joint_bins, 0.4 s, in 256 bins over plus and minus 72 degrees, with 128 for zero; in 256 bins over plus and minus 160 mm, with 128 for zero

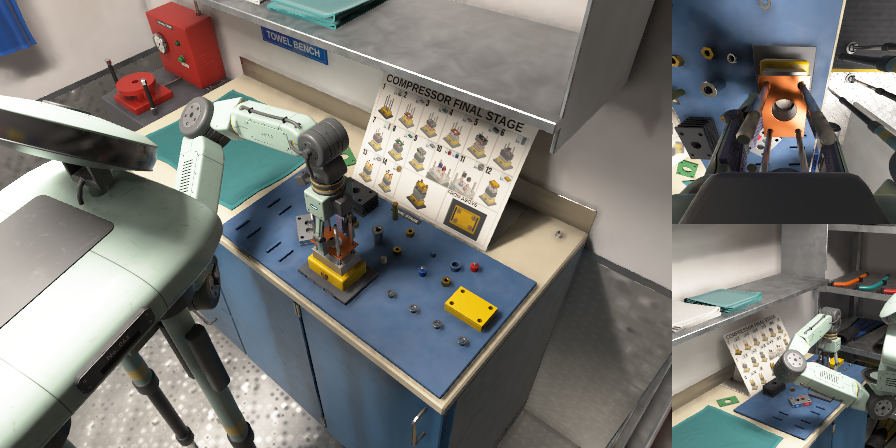R joints -30 112 58 125 -127 -101 -1, 459 -205 132, 0 1 -100, -97 25 0, 57. Torso joints 617. Base. Camera -163 -631 912, 59 40 -70, 48 -87 -9

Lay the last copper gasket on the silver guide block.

127 126 131 132 131 131 127 103 128 128 128 128
